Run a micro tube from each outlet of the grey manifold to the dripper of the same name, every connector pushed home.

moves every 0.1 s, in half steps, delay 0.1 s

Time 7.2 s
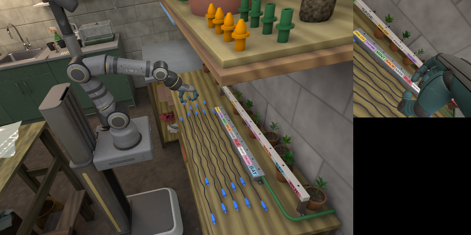C536 R497635461498600503599501514010t514523590i514556591m505537562e396574447

R545532488534532516500
R555538480540538520500
R566544473541546521500
R575554462544554520500
R584562448544562520500
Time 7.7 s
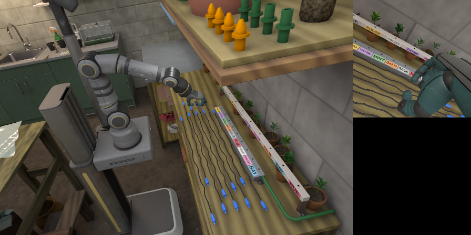C536 R506641459490595528599512494010t514523590i514556591m505537562e409572449

R589570432542570519500
R593576414538574514500e626526521
R596582397533580511500e629538523
R596584378526582507500e631550527
R594584363520584503500e630564526
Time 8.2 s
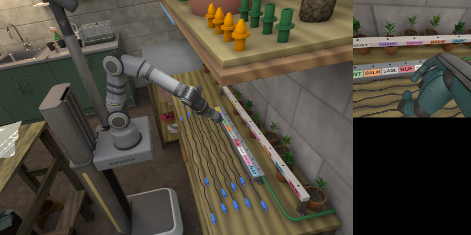C536 R523655446500582557584531456010t514523590i514556591m505537562e434575452

R588582350512582496500e627578526
R581576341504578490500e620590527
R575568340495572485500e610602528
R569556345490566482500e599610526
R566544355484558476500e589618524
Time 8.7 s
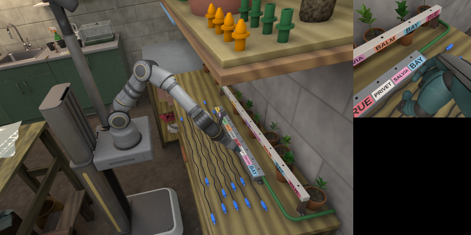C536 R541671417533576556550536421010t514523590i514556591m505537562e459590457

R562532372481548474500e575622523
R561524392479538473500e562626522
R563520417477528472500e550626519
R563518440479518473500e537622516
R562518463481510474500e527618514
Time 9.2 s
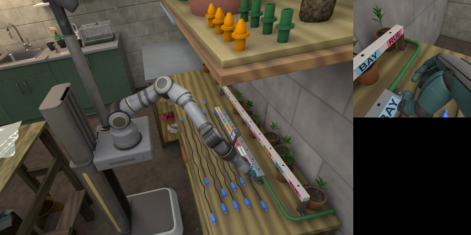C536 R554678391560574532526520406010t514523590i514556591m505537562e474614460

R560520483483504478500e519616512
R556524501485498479500e510604511
R550528514488494481500
R541532521491492485500e501582503
R536528522496492488500e496572502
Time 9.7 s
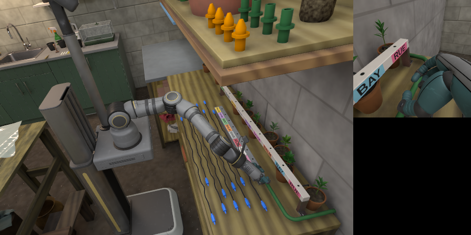C536 R566682386571567522525505403010t514523590i514556591m505537562e478635462

R528528524496492491500e492568505
R521524523e493550503
R514518516
R506512509499498497500
hold
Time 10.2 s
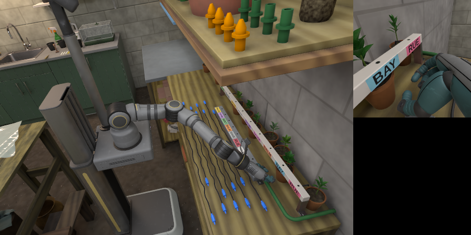C536 R572687390574563523530500405010t514523590i514556591m505537562e477647463

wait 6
R498498499
hold
hold
hold
R518518504
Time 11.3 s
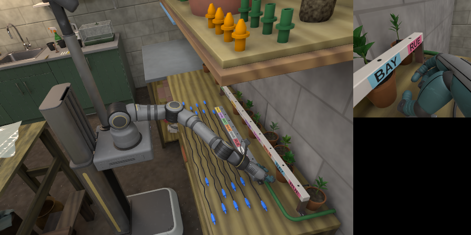C536 R572688391574563524530500405010t514523590i514556591m505537562e477648463

R538536507
R549542509
R549534509
R541522509
R537510509500498500500
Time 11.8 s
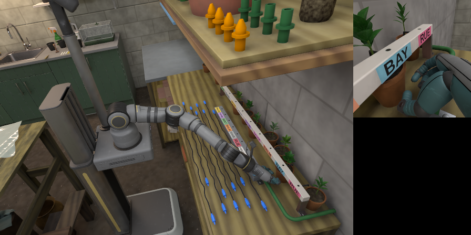C536 R579694392574563524530500405010t514523590i514556591m505537562e477649457

R531502507
R527500505
R524498503
R521498504
hold
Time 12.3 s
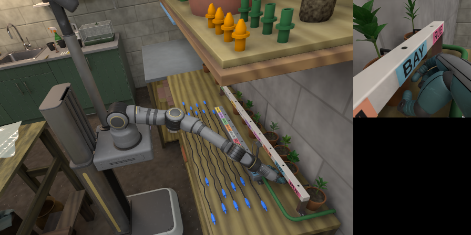C536 R585695393574563524531500405010t514523590i514556591m505537562e478649450

hold
hold
hold
hold
R482492496
R460484492
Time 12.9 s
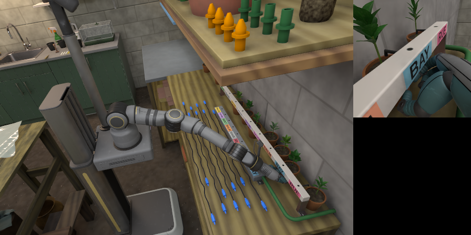C536 R586695393574563524531500405010t514523590i514556591m505537562e478649447

R435466488e501488578
R418448485e497484585
R407428483500500500500e495476581
R402418487e492468575
R396436509e483476586
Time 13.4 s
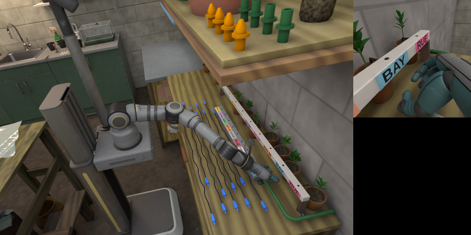C536 R574688391574563524531500405010t514523590i514556591m505537562e478646461

R390464538e471492597
R394486569
R403496593
R422502612
R441502626e423494614
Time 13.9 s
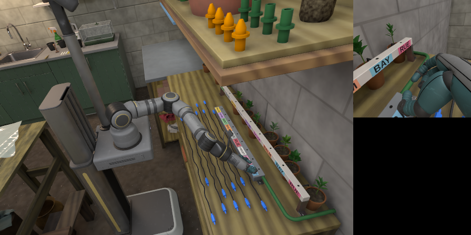C536 R554680399574563524531500405010t514523590i514556591m505537562e472644481

R460504635
R474504641
R488506643
R500508641
R516514639
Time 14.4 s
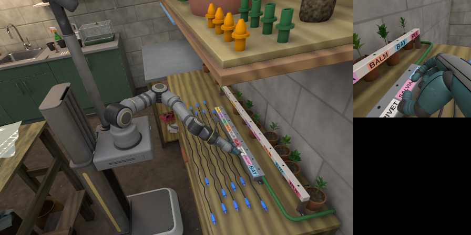C536 R546680426574563524531500405010t514523590i514556591m505537562e456641502

R533520633
R551526623
R563530607
R563528585
R556522565
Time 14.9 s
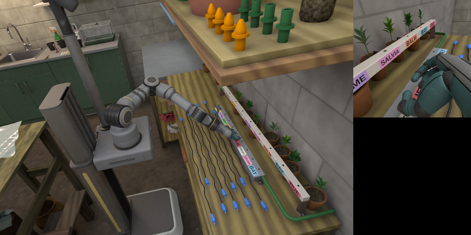C536 R553685452574563524531500405010t514523590i514556591m505537562e448633507

R537514539
R521506520
hold
hold
hold
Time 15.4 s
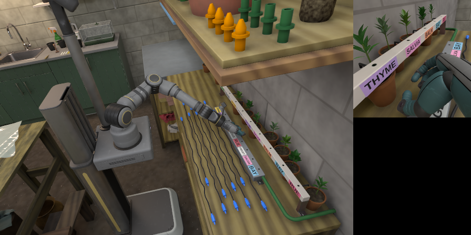C536 R561688460574563524531500405010t514523590i514556591m505537562e452628504

hold
hold
hold
R502500497
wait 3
R520518503
R537534504
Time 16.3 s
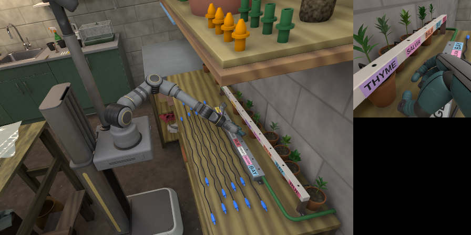C536 R561688460574563524531500405010t514523590i514556591m505537562e452629504

R551540505
R552534506501502498500
R544520506
R535508505
R527502502500500500500
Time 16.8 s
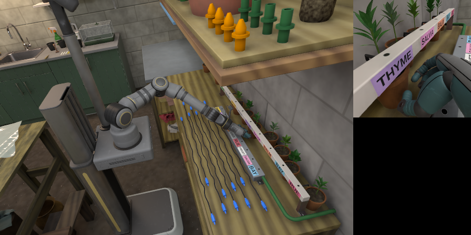C536 R570694461574563524530500405010t514523590i514556591m505537562e460630498

R524500503
R521498504
R517498503
R511498502
hold
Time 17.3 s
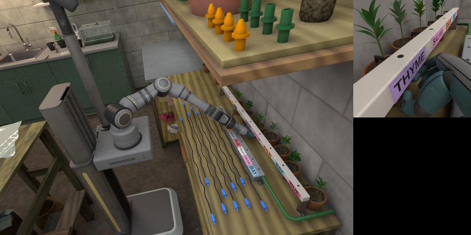C536 R574695462574563524530500405010t514523590i514556591m505537562e464628493

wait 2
R501500498
hold
R498500499
R482494496
R463484491
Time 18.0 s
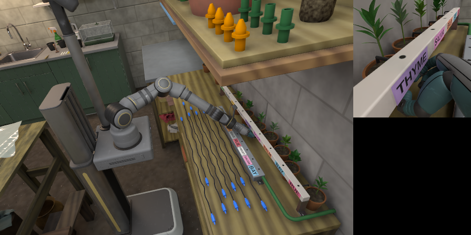C536 R575695462574563524530500405010t514523590i514556591m505537562e465628492

R440466487
R423448483
R413428482
R410420487
R416442519
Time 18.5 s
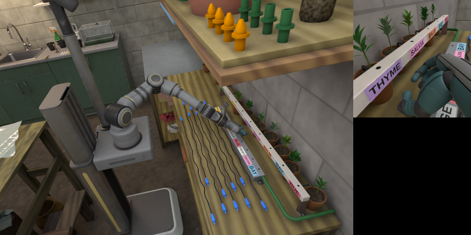C536 R561686460574563524531500405010t514523590i514556591m505537562e454628503

R426478555
R453504591
R481516611
R514522612
R535526604e538472469
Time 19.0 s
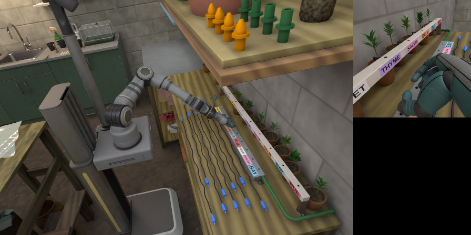C536 R551683474574563523530500405010t514523590i514556591m505537562e441619509

R543526583e546496472
R541524563
R528516538
hold
R506504506
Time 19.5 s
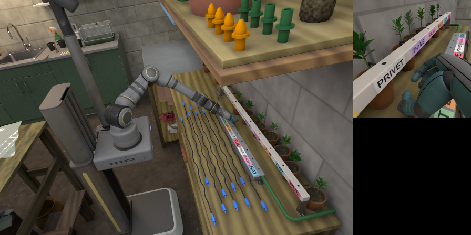C536 R558688488574563523530500405010t514523590i514556591m505537562e449616503

hold
hold
hold
R520518503
R538534507
R550542510
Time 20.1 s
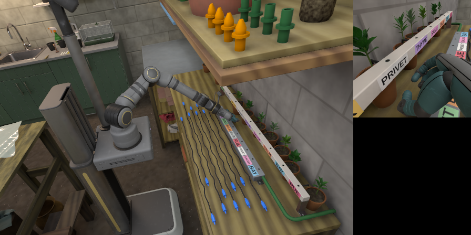C536 R560689489574563524530500405010t514523590i514556591m505537562e450617503

R550534510
R538520507
R526510504
R518502502
R513500501
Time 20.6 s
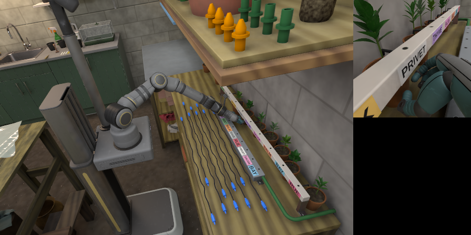C536 R568695490574563524530500405010t514523590i514556591m505537562e458624498

R512500500
R509500501
hold
hold
hold
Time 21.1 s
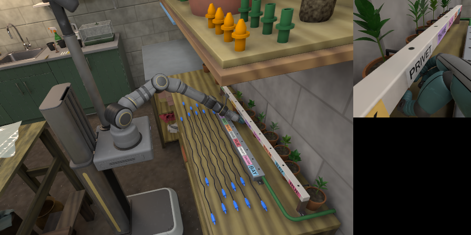C536 R570695491574563524530500405010t514523590i514556591m505537562e460625496

hold
R486490496
R469480493
R448462489
R434446485
R423430483500500500500e422430532
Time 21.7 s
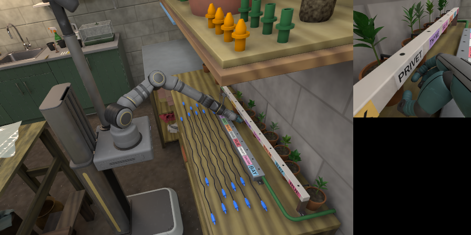C536 R565691490574563524531500405010t514523590i514556591m505537562e457621499

R418426487
R418450511
R424482543
R444506576
R466516597
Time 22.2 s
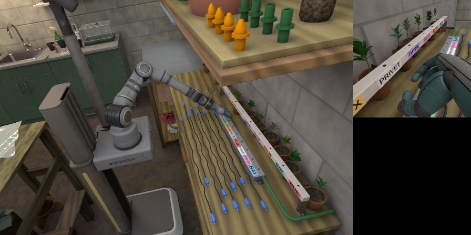C536 R549681493574563524531500405010t514523590i514556591m505537562e442609504

R494522597
R516528589
R526530572
R528526554
R520518533
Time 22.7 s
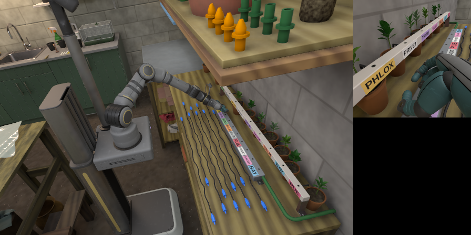C536 R550686510574563523530500405010t514523590i514556591m505537562e443613505

hold
hold
hold
hold
R521518501e514526499
R540534503e531550496
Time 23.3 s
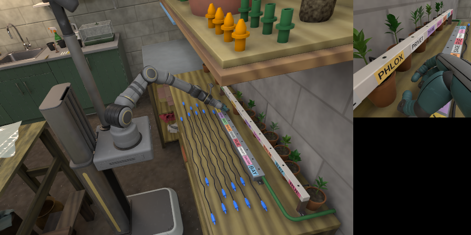C536 R551688514574563524531500405010t514523590i514556591m505537562e446617505

R552540506
R552532506
R544520506
R535510505
R528502503
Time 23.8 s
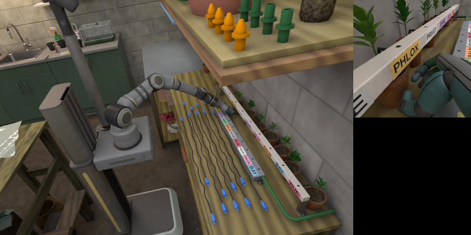C536 R561694515574563523530500405010t514523590i514556591m505537562e454626503

R524500503
R522498502
R518498502
R513498501
hold
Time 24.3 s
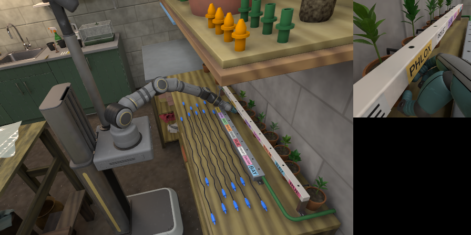C536 R565695516574563523530500405010t514523590i514556591m505537562e458631500

hold
hold
hold
R483492494
R461482490
R437466487
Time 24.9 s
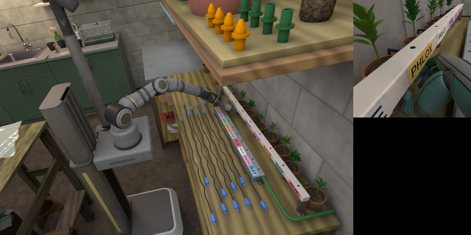C536 R565694516574563524530500405010t514523590i514556591m505537562e458631500

R419448483
R411430481e414402525
R412420479
R435438484
R462464489
